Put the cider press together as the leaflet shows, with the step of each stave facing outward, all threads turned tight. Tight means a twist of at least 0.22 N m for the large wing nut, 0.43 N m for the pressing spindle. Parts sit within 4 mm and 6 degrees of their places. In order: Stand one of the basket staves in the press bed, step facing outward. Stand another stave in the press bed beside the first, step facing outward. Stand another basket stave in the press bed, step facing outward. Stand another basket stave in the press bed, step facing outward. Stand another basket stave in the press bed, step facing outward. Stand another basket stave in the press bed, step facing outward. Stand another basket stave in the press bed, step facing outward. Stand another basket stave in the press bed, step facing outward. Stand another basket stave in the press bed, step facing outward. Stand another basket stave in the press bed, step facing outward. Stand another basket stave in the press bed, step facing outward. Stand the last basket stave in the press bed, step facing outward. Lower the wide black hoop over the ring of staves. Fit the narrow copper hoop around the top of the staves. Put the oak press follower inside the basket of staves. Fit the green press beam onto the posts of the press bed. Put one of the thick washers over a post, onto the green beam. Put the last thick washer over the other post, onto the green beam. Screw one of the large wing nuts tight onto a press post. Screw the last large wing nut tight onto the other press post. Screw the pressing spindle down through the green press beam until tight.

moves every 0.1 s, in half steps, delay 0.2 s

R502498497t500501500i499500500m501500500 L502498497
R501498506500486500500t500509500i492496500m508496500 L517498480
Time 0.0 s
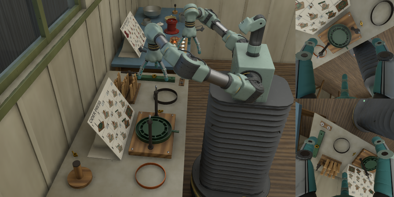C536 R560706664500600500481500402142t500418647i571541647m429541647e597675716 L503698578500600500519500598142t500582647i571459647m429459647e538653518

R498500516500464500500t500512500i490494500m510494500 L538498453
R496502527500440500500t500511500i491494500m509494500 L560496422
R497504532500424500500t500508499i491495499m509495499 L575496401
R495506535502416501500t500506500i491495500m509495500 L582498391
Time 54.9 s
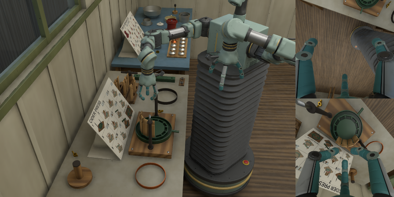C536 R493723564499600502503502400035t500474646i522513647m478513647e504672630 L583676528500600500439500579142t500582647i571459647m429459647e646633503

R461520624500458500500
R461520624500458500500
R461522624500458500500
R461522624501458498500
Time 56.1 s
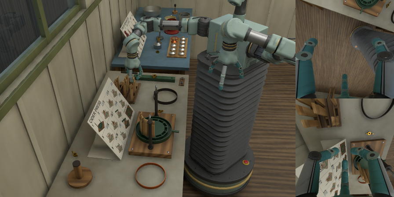C536 R471736629499600500573501432035t500474646i522513647m478513647e497675693 L583675528500600500439500579142t500582647i571459647m429459647e646633503

R462528620500456500500
R462530620501458498500
R464532621501458498500
R464538617500458500500
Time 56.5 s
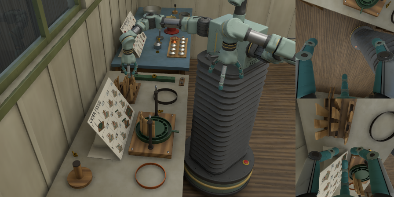C536 R464741651499600500588500453035t500474646i522513647m478513647e502676709 L583675528500600500439500579142t500582647i571459647m429459647e646633503

R466548608500460500500
R475564580500470500500
R484572550502482501500
R494554523
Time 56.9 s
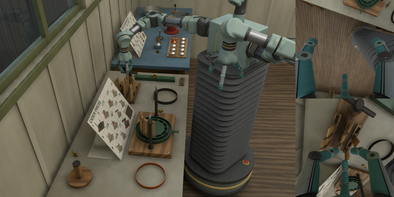C536 R458749671500600500597500477035t500474646i522513647m478513647e508677719 L583675528500600500439500579142t500582647i571459647m429459647e646633503

hold
R503502500
hold
R504496501
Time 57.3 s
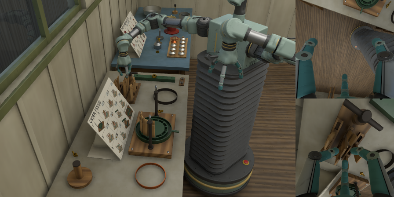C536 R456758675500600500598500482035t500474646i522513647m478513647e508681719 L582676528500600500439500579142t500582647i571459647m429459647e646633503

hold
hold
R502496497
R503496495
R503496495
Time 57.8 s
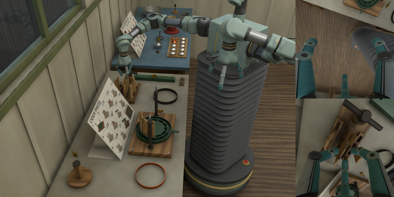C536 R456758676500600500598500482035t500474646i522513647m478513647e508681720 L582675528500600500439500579142t500582647i571459647m429459647e646633503

hold
hold
hold
R504512498t500505500i496497500m504497500
R503526495499498502500
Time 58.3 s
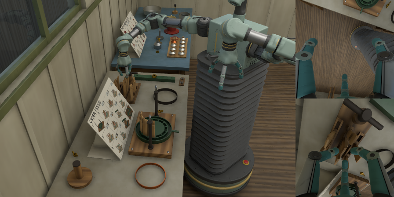C536 R456758675500600500598500482035t500474646i522513647m478513647e508681719 L583675528500600500439500579142t500582647i571459647m429459647e646633503

R503536495t500505500i496497500m504497500
R502536497t500505500i495497500m504497500
R503524500500500500500t500505500i495497500m504498500
Rt500505500i495497500m505498500
